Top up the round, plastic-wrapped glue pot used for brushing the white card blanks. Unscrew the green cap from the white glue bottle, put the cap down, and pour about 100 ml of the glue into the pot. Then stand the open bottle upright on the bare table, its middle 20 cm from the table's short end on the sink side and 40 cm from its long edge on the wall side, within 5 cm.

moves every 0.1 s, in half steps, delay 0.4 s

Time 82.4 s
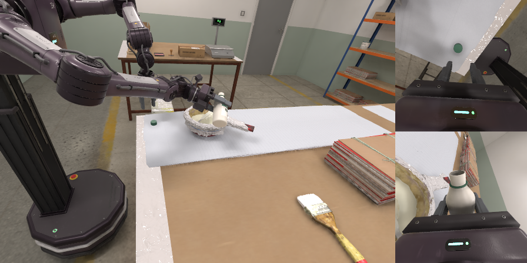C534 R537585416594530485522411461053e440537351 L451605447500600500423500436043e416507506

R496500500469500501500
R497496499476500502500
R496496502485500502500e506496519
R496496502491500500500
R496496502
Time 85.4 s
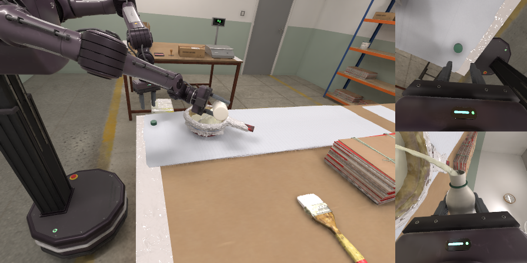C534 R537585416594520471525405516053e446529364 L451605447500600500423500436043e416507506

R496496502496500500500
hold
hold
R498500501511500499500
R497502499521500497500
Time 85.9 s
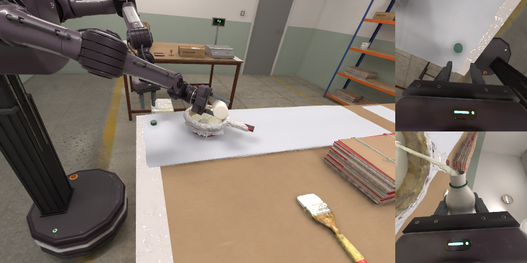C534 R537584416594519470525405521053e446529365 L451605447500600500423500436043e416507506

R496504497529500498500
R496504497533500498500
R496500497536500499500
R497496499536500499500
R497494504535498497500
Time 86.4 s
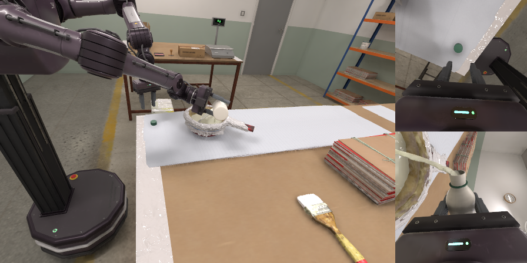C534 R537585416594521472525404511053e445529362 L451605447500600500423500436043e416507506

R497494504535500497500
R498492505535500497500
R501492506533500498500
R506490506533500498500
R509486509533502498500e492522490
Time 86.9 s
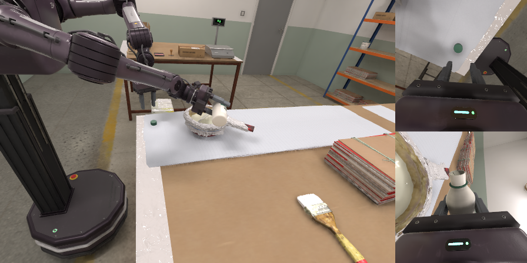C534 R537585415594527481523405477053e444530355 L451605447500600500423500436043e416507506

R508488507527502499500
R506492503518500499500
R502492504508500498500
hold
hold
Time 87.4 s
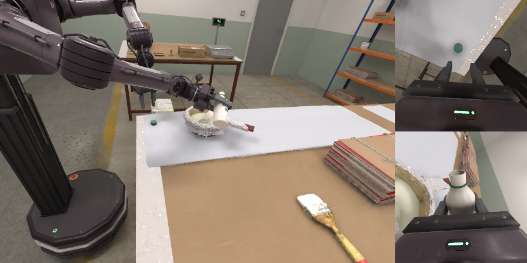C534 R539583417594531489521417448053e441533351 L451605447500600500423500436043e416507506

hold
hold
hold
hold
hold
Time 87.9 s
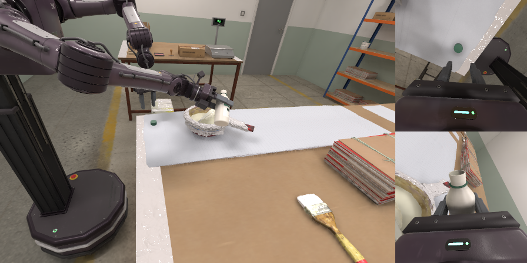C534 R540583417595531491520420443053e441533351 L451605447500600500423500436043e416507506

R493498483504502498500
R490496462510506497500
R487494434517510493500
R482496414523512492500
R483496402526514490500
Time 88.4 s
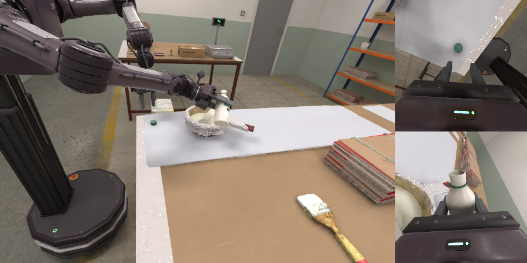C534 R539583417595531491520421443053e441533350 L451605447500600500423500436043e416507506

R482496400526516490500
R480496401525516488500
R480498401525514488500
R483502402526514490500
R484508401525516491500
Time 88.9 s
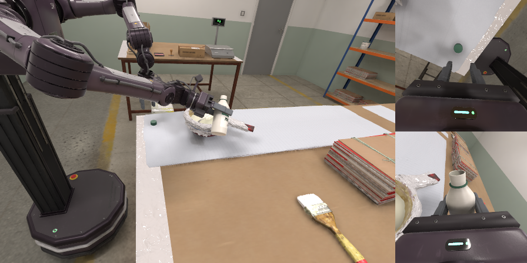C534 R536582395595527486508433426053e433530335 L451605447500600500423500436043e416507506

R485518403525516491500
R486524405525516491500
R488526404524516489500
R488526404524516489500
R486528405526514490500
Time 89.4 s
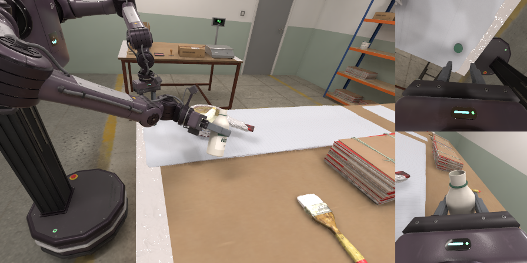C534 R532584367595522478490454411053e422529322 L451605447500600500423500436043e416507506

R485528403526514490500
R486528405525516491500
R486528407523516492500
R488534424519512494500
R491538446515508494500
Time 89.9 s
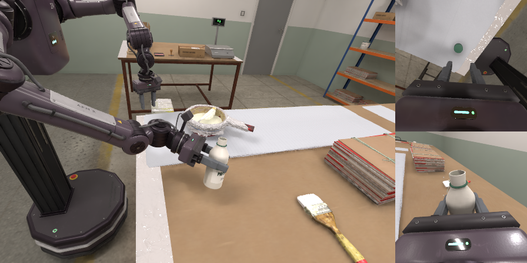C534 R529593339593520470474480406053e415531317 L451605447500600500423500436043e416507507

R494540473508506498500
R495536491
R496524502500500500500
R496512502
hold
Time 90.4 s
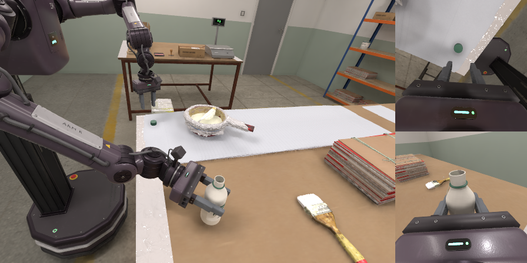C534 R527603318591520463463499407053e413534317 L451605447500600500423500436043e416507507

hold
hold
hold
hold
hold
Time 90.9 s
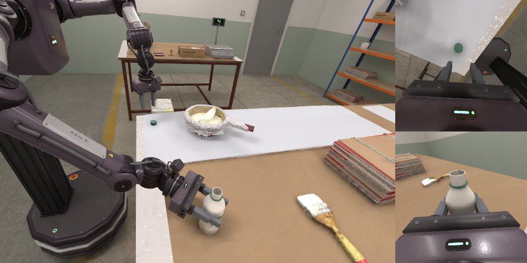C534 R526608318591521463462500407053e415536319 L451605447500600500423500436043e416507507

hold
hold
R496496502500500500537
hold
hold
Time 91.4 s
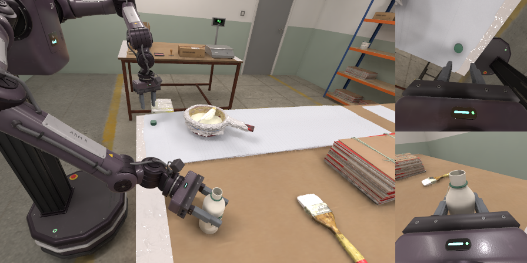C534 R526608318591521463462500407053e415536319 L451605447500600500423500436043e416507507

hold
hold
R498498501
hold
hold
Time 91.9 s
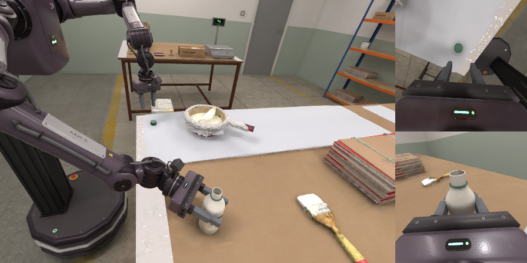C534 R526608318591521463462500407062e415536318 L451605447500600500423500436043e416507507

R493496504
R480492509
R464486513
R444480522
R430474530
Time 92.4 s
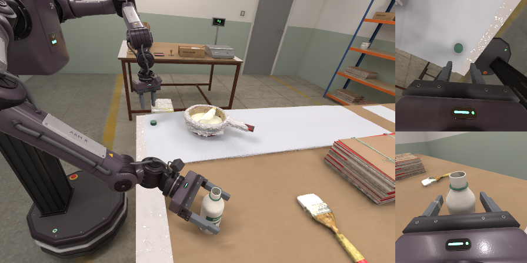C534 R526608318591521463462500407090e414536318 L451605447500600500423500436043e416507507

R424472533
R433476528
R452484520
R470490512
R488494507
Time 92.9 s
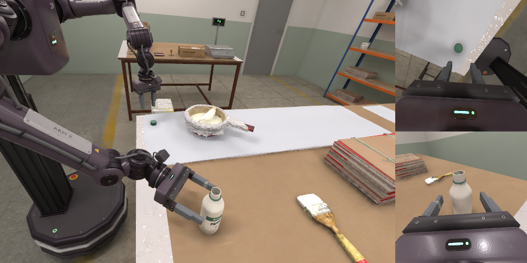C534 R513603323590521463462500407090e407531313 L451605447500600500423500436043e416507507

R495496503
hold
hold
hold
hold
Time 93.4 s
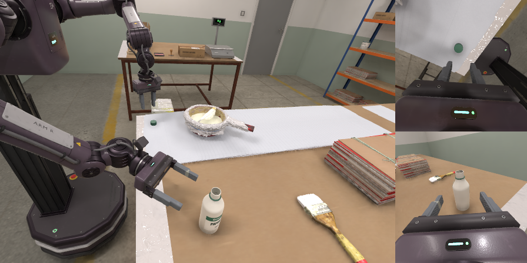C534 R504600327591521463462500407090e405530311 L451605447500600500423500436043e416507506

hold
hold
hold
hold
hold
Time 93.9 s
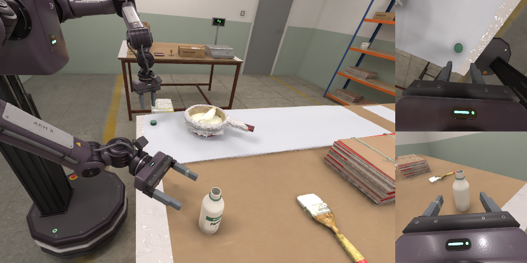C534 R504600327591521463462500407090e405530311 L451605447500600500423500436043e416507506

hold
hold
hold
hold
hold
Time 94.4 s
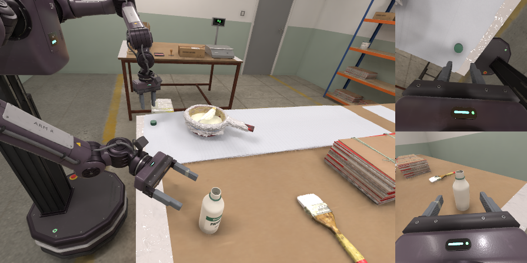C534 R504600327591521463462500407090e405530311 L451605447500600500423500436043e416507506

hold
hold
hold
hold
hold
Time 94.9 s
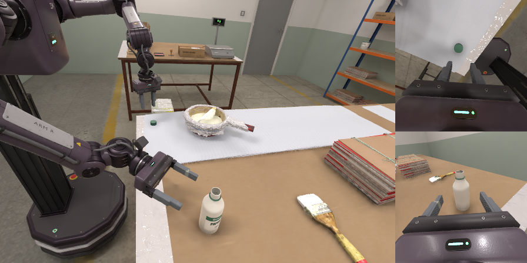C534 R504600327591521463462500407090e405530311 L451605447500600500423500436043e416507506

hold
hold
hold
hold
hold
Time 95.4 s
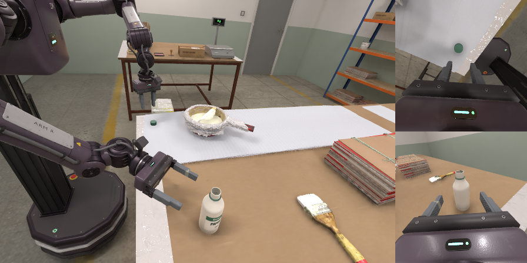C534 R504600327591521463462500407090e405530311 L451605447500600500423500436043e416507506

done
